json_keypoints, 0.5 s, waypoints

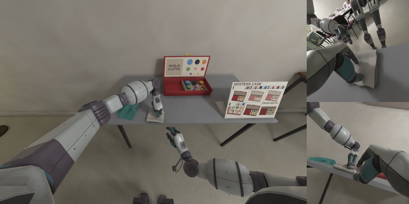R 464 -108 35, 77 44 -46, 52 0 86, 14, tips 22 34 153, 23 82 155, 9 54 93. L 640 -26 23, 1 0 -100, 91 41 1, 25, tips 21 -27 153, 22 -89 155, 9 -54 93. Base. Head 0 48. Camera 126 0 733, 67 0 -74, 0 -100 0
{"right": {"points": [371.6, -161.1, 90.7, 455.1, -108.3, 20.6, 472.9, -108.5, 50.0], "thumb": [21.6, 33.7, 153.3], "index": [23.2, 82.5, 154.6], "middle": [8.9, 54.4, 92.6]}, "left": {"points": [638.2, -26.6, 142.6, 660.0, -17.2, 22.9, 619.3, -35.3, 22.3], "thumb": [20.7, -26.9, 153.2], "index": [22.2, -89.4, 154.7], "middle": [8.8, -54.5, 92.8]}, "base": [0.0, 0.0, 0.000], "head": [0.000, 0.837]}

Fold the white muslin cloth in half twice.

{"right": {"points": [372.4, -161.2, 91.0, 456.0, -108.5, 20.8, 473.8, -108.6, 50.3], "thumb": [21.0, 33.4, 152.5], "index": [23.1, 82.3, 154.6], "middle": [8.8, 54.2, 92.2]}, "left": {"points": [643.7, -25.3, 138.5, 660.6, -10.4, 18.5, 626.9, -40.3, 18.6], "thumb": [20.8, -27.3, 153.3], "index": [22.0, -90.0, 154.8], "middle": [8.7, -54.2, 92.6]}, "base": [-0.1, 0.0, 0.000], "head": [0.002, 0.836]}
